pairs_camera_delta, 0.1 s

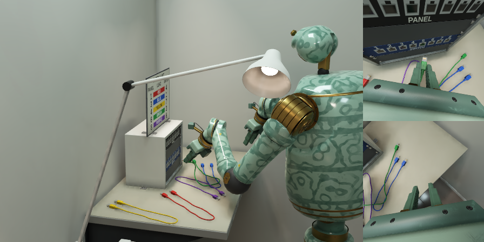R 293 89 2032, -33 75 57, 74 -17 65, 26. L 29 159 1939, -52 61 60, 64 -18 74, 13. Base. Camera 1534, 0 -97 -24

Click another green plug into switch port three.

R: position x=+0 y=+0 z=+0 | L: position x=+0 y=-4 z=-22 rotation rx=-0.1 ry=-14.2 rz=-3.6 grip=-12
